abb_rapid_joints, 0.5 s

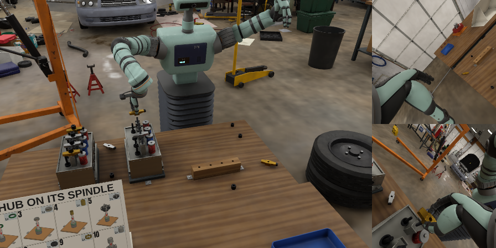R joints 108 59 -110 59 -117 151 -54, 516 -366 221, 0 0 -100, -99 -11 0, 17, tips 14 24 104, 21 54 105, 5 53 105. L joints 128 88 -66 92 142 -124 79, 458 317 536, 0 0 -100, -100 0 0, 81, tips 13 10 103, 18 -89 104, 3 -90 105. Torso joints 216. Base. Camera 1622 -443 834, -82 22 -53, 27 96 -1
T_ROB_R: MoveAbsJ [108.1,59.5,-110.2,58.8,-117.4,150.7,-54.1], vmax, fine, tool0;
T_ROB_R: g_MoveTo 16.8;
T_ROB_R: Set_thumb [13.6,24.2,104.0];
T_ROB_R: Set_index [21.0,54.0,105.2];
T_ROB_R: Set_middle [5.0,53.3,105.5];
T_ROB_L: MoveAbsJ [127.7,87.8,-66.4,92.2,141.9,-124.5,78.9], vmax, fine, tool0;
T_ROB_L: g_MoveTo 80.6;
T_ROB_L: Set_thumb [12.7,10.3,103.3];
T_ROB_L: Set_index [17.8,-89.0,104.3];
T_ROB_L: Set_middle [3.5,-89.5,105.2];
Set_torso [215.6];
Set_base [0.0,0.0,0.0];

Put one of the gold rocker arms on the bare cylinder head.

T_ROB_R: MoveAbsJ [107.8,59.4,-111.1,58.0,-112.4,148.4,-48.2], vmax, fine, tool0;
T_ROB_R: g_MoveTo 1.9;
T_ROB_R: Set_thumb [14.5,42.2,98.0];
T_ROB_R: Set_index [19.7,46.0,103.0];
T_ROB_R: Set_middle [4.6,44.9,102.1];
T_ROB_L: MoveAbsJ [128.0,87.8,-66.4,92.0,142.1,-124.8,79.0], vmax, fine, tool0;
Set_torso [214.6];
Set_base [-0.1,0.1,0.0];
